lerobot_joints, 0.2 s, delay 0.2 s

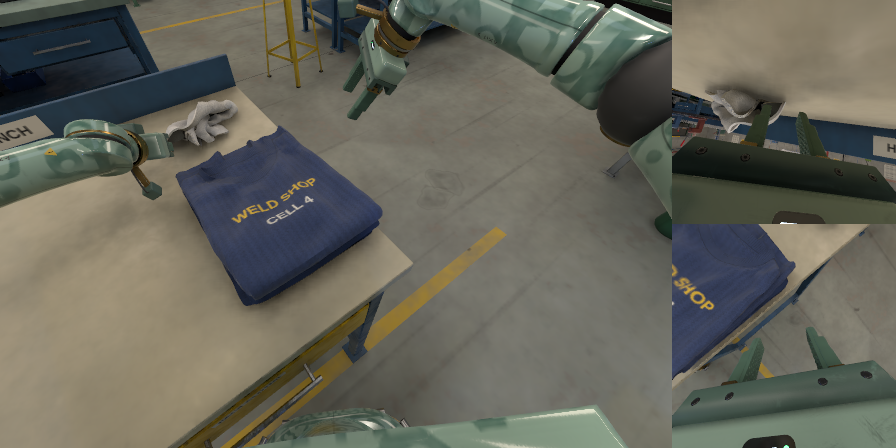R joints 104 23 -84 63 124 -83 -33, 682 -89 975, 23 43 -87, 97 2 26, 60. L joints 91 50 -96 85 45 -52 -95, 720 347 860, 79 11 -61, -13 99 2, 36. Torso joints 237. Base. Head -6 54. Camera 183 -7 1261, 58 -6 -81, -10 -100 0
{"right_j1.pos": 103.9, "right_j2.pos": 23.3, "right_j3.pos": -83.9, "right_j4.pos": 62.8, "right_j5.pos": 123.6, "right_j6.pos": -82.5, "right_j7.pos": -32.6, "right_grip.pos": 55, "left_j1.pos": 90.9, "left_j2.pos": 50.1, "left_j3.pos": -96.0, "left_j4.pos": 84.7, "left_j5.pos": 45.5, "left_j6.pos": -51.7, "left_j7.pos": -95.0, "left_grip.pos": 33, "t1.pos": 237.1, "forward.pos": 0.0, "left.pos": 0.0, "turn_left.pos": 0.0, "pan.pos": -5.7, "tilt.pos": 54.4}

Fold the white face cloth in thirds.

{"right_j1.pos": 103.9, "right_j2.pos": 23.3, "right_j3.pos": -83.9, "right_j4.pos": 62.8, "right_j5.pos": 123.6, "right_j6.pos": -82.5, "right_j7.pos": -32.6, "right_grip.pos": 55, "left_j1.pos": 89.9, "left_j2.pos": 49.3, "left_j3.pos": -96.3, "left_j4.pos": 81.9, "left_j5.pos": 43.8, "left_j6.pos": -47.0, "left_j7.pos": -97.6, "left_grip.pos": 30, "t1.pos": 237.1, "forward.pos": 0.0, "left.pos": 0.1, "turn_left.pos": 0.0, "pan.pos": -5.6, "tilt.pos": 54.3}
